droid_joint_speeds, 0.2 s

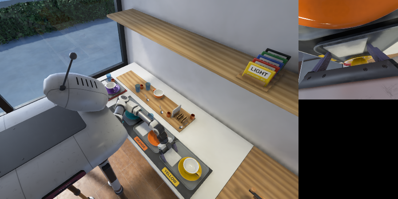R joints -54 77 110 136 109 46 7, 530 -235 29, 0 -64 -77, 100 -1 0, 110. Torso joints 633. Base. Camera 88 -490 1123, 46 52 -72, 76 -65 1

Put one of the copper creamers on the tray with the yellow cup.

[0.07, 0.15, -0.26, 0.02, -0.17, 0.18, -0.18, 0.00, 0.000, 0.000, 0.000, 0.00]
